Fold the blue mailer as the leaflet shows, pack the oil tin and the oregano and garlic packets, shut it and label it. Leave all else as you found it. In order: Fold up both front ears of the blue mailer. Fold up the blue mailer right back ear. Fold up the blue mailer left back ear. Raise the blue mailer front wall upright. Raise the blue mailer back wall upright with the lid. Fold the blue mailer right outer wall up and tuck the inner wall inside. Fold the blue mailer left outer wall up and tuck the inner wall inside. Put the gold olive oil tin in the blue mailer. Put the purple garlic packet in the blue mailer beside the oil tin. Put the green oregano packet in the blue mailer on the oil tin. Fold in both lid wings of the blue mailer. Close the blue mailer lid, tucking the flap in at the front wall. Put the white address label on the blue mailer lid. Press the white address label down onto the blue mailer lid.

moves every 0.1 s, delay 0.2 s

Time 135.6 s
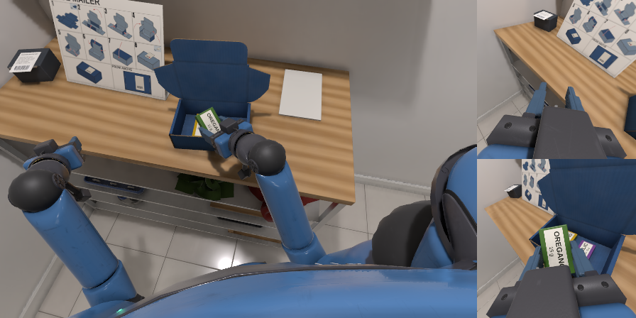C558 R476627356444543571579501561054e545653264 L385626341461550577589500545040e436652246

R499501493499532509500
R508501495499532510500
R509501497499525509500
R506500498500516506500
R503500499500508502500
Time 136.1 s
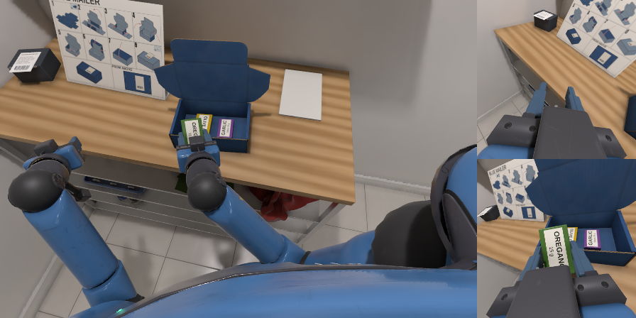C558 R468628350478539589597512519054e537652267 L385626341461550577589500545040e436652246

R502500500
hold
hold
B501500497
B504501488
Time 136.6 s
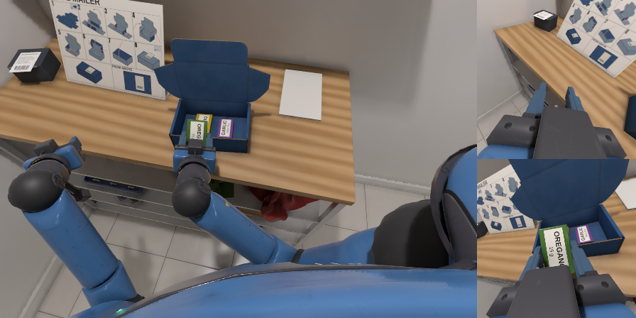C558 R469628350490539592598517504054e534652268 L385626341461550577589500545040e436652246

B508503479
B509504479
B505502489
hold
hold
